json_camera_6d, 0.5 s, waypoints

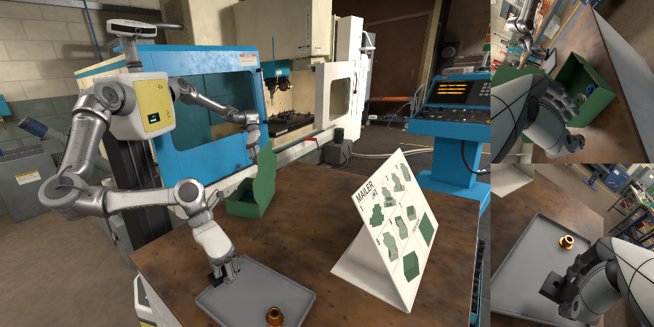R -52 289 611, 6 91 42, 62 30 -73, 28, tips 14 21 134, 26 65 136, 7 65 135, -11 47 60. L 69 -19 1177, 43 88 20, 37 -38 85, 30, tips 15 -27 134, 25 -74 135, 6 -74 135, -11 -75 132. Base. Camera 1404, -9 -93 -36
{"right": {"position": [-0.052, 0.289, 0.611], "rotation": [0.786, -0.300, 0.540, 0.615, 0.296, -0.731], "gripper": 0.028, "thumb": [0.014, 0.021, 0.134], "index": [0.026, 0.065, 0.136], "middle": [0.007, 0.065, 0.135], "ring": [-0.011, 0.047, 0.060]}, "left": {"position": [0.069, -0.019, 1.177], "rotation": [-0.825, 0.293, 0.483, 0.365, -0.375, 0.852], "gripper": 0.030, "thumb": [0.015, -0.027, 0.134], "index": [0.025, -0.074, 0.135], "middle": [0.006, -0.074, 0.135], "ring": [-0.011, -0.075, 0.132]}, "base": [0.000, 0.000, 0.000]}

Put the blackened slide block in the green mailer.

{"right": {"position": [-0.045, 0.231, 0.637], "rotation": [0.730, -0.320, 0.604, 0.682, 0.272, -0.679], "gripper": 0.014, "thumb": [0.016, 0.052, 0.126], "index": [0.023, 0.049, 0.130], "middle": [0.005, 0.052, 0.129], "ring": [-0.011, 0.047, 0.060]}, "left": {"position": [0.069, -0.019, 1.177], "rotation": [-0.825, 0.293, 0.483, 0.365, -0.375, 0.852], "gripper": 0.031, "thumb": [0.015, -0.027, 0.134], "index": [0.025, -0.074, 0.135], "middle": [0.006, -0.073, 0.135], "ring": [-0.011, -0.075, 0.132]}, "base": [0.000, 0.000, 0.000]}
